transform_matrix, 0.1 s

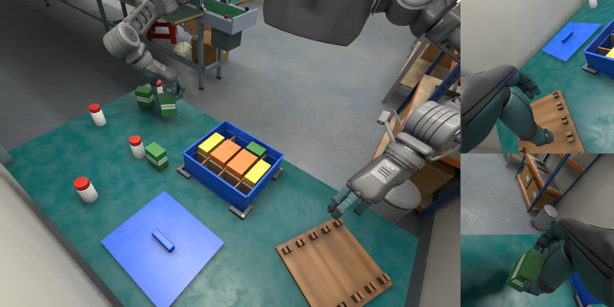R 390 -335 127, 1 0 -100, -65 76 -1, 51, tips 15 11 125, 23 77 125, 6 78 125, -10 40 61. L 535 296 179, 0 0 -100, -90 44 0, 70, tips 15 -4 124, 24 -89 126, 7 -89 126, -10 -40 66. Base. Camera 922 167 630, -61 -27 -74, -48 87 8
right matrix: -0.760 -0.650 0.009 0.390 -0.650 0.760 -0.003 -0.335 -0.005 -0.009 -1.000 0.127; gripper: 0.051; thumb: 0.015 0.011 0.125; index: 0.023 0.077 0.125; middle: 0.006 0.078 0.125; ring: -0.010 0.040 0.061
left matrix: -0.441 -0.898 0.004 0.535 -0.898 0.441 0.005 0.296 -0.006 -0.002 -1.000 0.179; gripper: 0.070; thumb: 0.015 -0.004 0.124; index: 0.024 -0.089 0.126; middle: 0.007 -0.089 0.126; ring: -0.010 -0.040 0.066
base: 0.000 0.000 0.000

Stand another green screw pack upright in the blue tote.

right matrix: -0.811 -0.585 0.005 0.390 -0.585 0.811 -0.004 -0.306 -0.002 -0.006 -1.000 0.169; gripper: 0.036; thumb: 0.015 0.023 0.124; index: 0.023 0.071 0.124; middle: 0.006 0.071 0.124; ring: -0.010 0.041 0.059
left matrix: -0.441 -0.898 0.004 0.535 -0.898 0.441 0.005 0.296 -0.006 -0.001 -1.000 0.178
